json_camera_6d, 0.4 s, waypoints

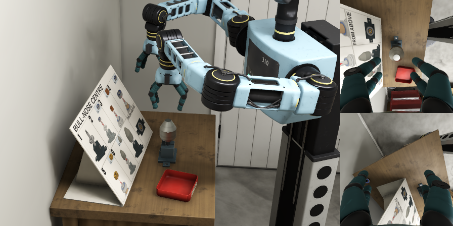R -54 -153 2016, -1 86 52, 86 27 -43, 112, tips 19 -66 131, 19 66 131, -19 66 131, -19 -66 131. L -5 -33 1788, -2 86 52, 99 8 -10, 63, tips 19 40 131, 19 -40 131, -19 -40 131, -19 40 131. Base. Camera 1108, 2 -86 -52
{"right": {"position": [-0.054, -0.153, 2.016], "rotation": [0.508, -0.439, 0.741, 0.861, 0.273, -0.429], "gripper": 0.112, "thumb": [0.019, -0.066, 0.131], "index": [0.019, 0.066, 0.131], "middle": [-0.019, 0.066, 0.131], "ring": [-0.019, -0.066, 0.131]}, "left": {"position": [-0.005, -0.033, 1.788], "rotation": [0.129, -0.509, 0.851, 0.991, 0.081, -0.102], "gripper": 0.063, "thumb": [0.019, 0.040, 0.131], "index": [0.019, -0.040, 0.131], "middle": [-0.019, -0.040, 0.131], "ring": [-0.019, 0.040, 0.131]}, "base": [0.000, 0.000, 0.000]}

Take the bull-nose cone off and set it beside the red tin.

{"right": {"position": [-0.054, -0.153, 2.016], "rotation": [0.508, -0.439, 0.741, 0.861, 0.272, -0.429], "gripper": 0.112, "thumb": [0.019, -0.066, 0.131], "index": [0.019, 0.066, 0.131], "middle": [-0.019, 0.066, 0.131], "ring": [-0.019, -0.066, 0.131]}, "left": {"position": [-0.006, 0.059, 1.846], "rotation": [0.129, -0.508, 0.851, 0.992, 0.081, -0.102], "gripper": 0.063, "thumb": [0.019, 0.040, 0.131], "index": [0.019, -0.040, 0.131], "middle": [-0.019, -0.040, 0.131], "ring": [-0.019, 0.040, 0.131]}, "base": [0.000, 0.000, 0.000]}
